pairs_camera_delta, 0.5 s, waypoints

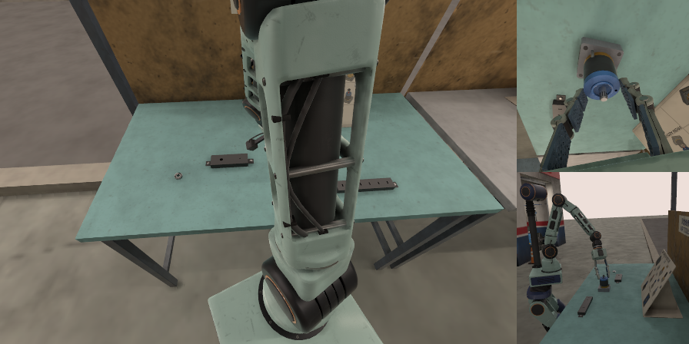R 112 -50 709, 37 37 85, -55 -65 52, 57. Camera 624, 0 -63 -78

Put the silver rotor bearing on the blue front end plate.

position x=+0 y=-4 z=-4 rotation rx=-0.1 ry=+0.0 rz=+0.0 grip=+14
